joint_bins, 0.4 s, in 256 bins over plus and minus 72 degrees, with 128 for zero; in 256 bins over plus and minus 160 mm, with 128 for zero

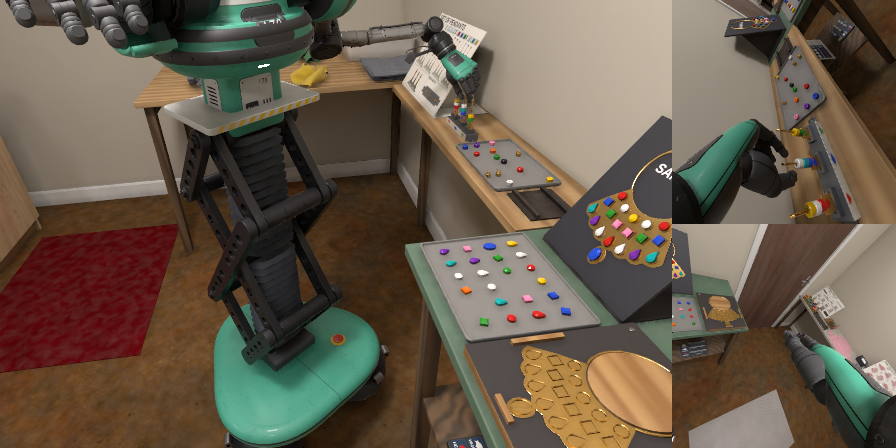R joints 66 111 -33 127 103 -76 25, 342 -377 1263, 0 0 -100, 100 0 0, 30, tips 55 104 74, 27 143 97, 5 153 102, -18 145 97, -40 123 85. L joints -46 25 71 91 88 -65 -97, 110 686 907, 15 40 -90, -93 38 1, 11, tips 15 -28 125, 15 -65 125, 7 -43 74, -10 -41 66, -21 -40 59. Torso joints 353. Base. Camera 799 -507 1334, -62 57 -55, 70 72 -4

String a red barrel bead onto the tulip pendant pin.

128 128 128 128 128 128 128 78 128 128 128 128 128 128 128 128 128 128 128 128 128 128 128 125 124 126 150 121 130 148 31 128 128 128 128 128 128 128 128 128 128 128 128 128 128 128 128 128 128 128
